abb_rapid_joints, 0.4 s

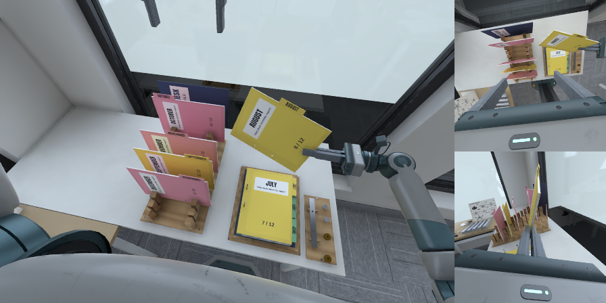R joints 15 39 -17 94 115 -67 123, 570 -182 264, 17 96 -20, 92 -23 -33, 4. L joints 132 35 -104 98 125 -97 61, 539 182 657, 0 0 -100, 0 -100 0, 128. Torso joints 872. Base. Head 12 54. Camera 127 14 818, 57 12 -82, 20 -98 0
T_ROB_R: MoveAbsJ [15.4,38.5,-16.6,93.7,115.1,-67.0,122.8], vmax, fine, tool0;
T_ROB_R: g_MoveTo 4.3;
T_ROB_L: MoveAbsJ [131.9,35.2,-103.6,98.4,124.9,-96.7,61.3], vmax, fine, tool0;
T_ROB_L: g_MoveTo 128.0;
Set_torso [871.7];
Set_base [0.0,0.0,0.0];
Set_head [11.6,54.5];

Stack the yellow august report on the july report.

T_ROB_R: MoveAbsJ [-1.5,36.2,-9.7,100.0,121.5,-56.5,126.5], vmax, fine, tool0;
T_ROB_R: g_MoveTo 0.1;
T_ROB_L: MoveAbsJ [131.9,35.2,-103.6,98.4,124.9,-96.7,61.2], vmax, fine, tool0;
Set_base [0.2,-0.1,0.0];
